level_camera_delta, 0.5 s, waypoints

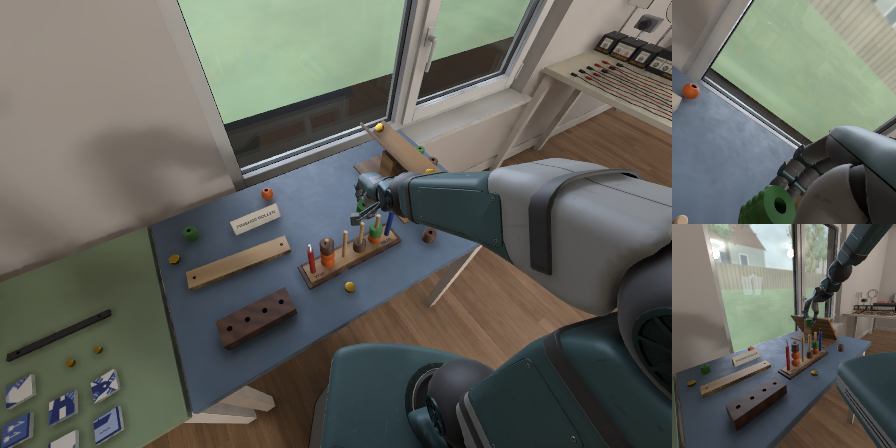R 73 529 436, -3 99 13, -23 -14 96, 31, tips 16 22 124, 23 70 125, 7 67 125. Base. Camera 1530, 0 81 59, 100 0 0

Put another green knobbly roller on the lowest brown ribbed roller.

R501574502500501500485t501513497i499494498m499494498 B500500500
